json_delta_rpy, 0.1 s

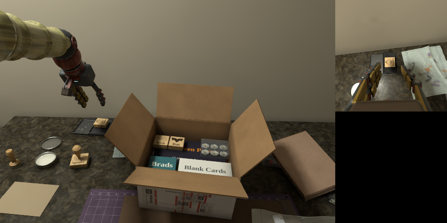R 737 -625 163, 30 -35 -89, -76 -65 0, 58. Camera -14 -305 587, 62 -58 -52, -68 -73 0

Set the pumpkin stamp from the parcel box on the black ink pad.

{"arm": {"position": {"x": -0.3, "y": 0.2, "z": 0.3}}}
